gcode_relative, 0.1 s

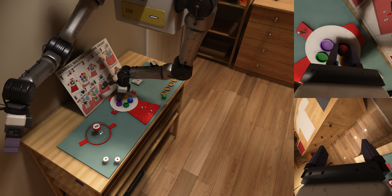R 731 -109 373, 62 11 -78, -40 -80 -44, 94. L 96 -164 42, 15 -21 -97, -81 -58 0, 29. Base. Camera 888 495 999, -62 -37 -69, -51 86 0

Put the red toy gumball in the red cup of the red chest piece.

T2 G91 G1 X-0.3 Y0.2 Z-0.8 A0.0 B0.0 C0.0 S24.5
